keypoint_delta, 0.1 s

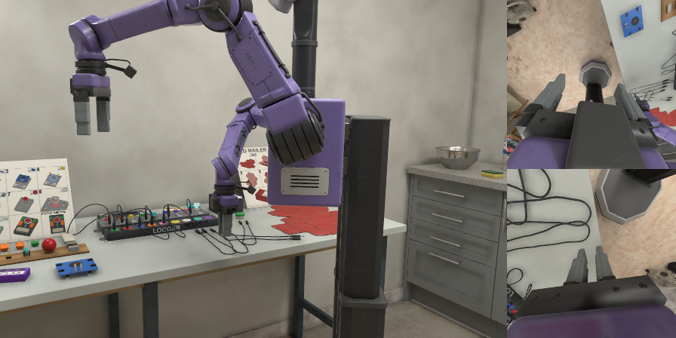R -86 421 1363, 0 100 0, 47 0 -88, 19. L -371 75 1035, 0 100 0, 8 0 100, 94. Base. Camera 503, 0 16 99, 100 -1 0

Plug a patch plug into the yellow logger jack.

R504513503497500505501500493 L500500500
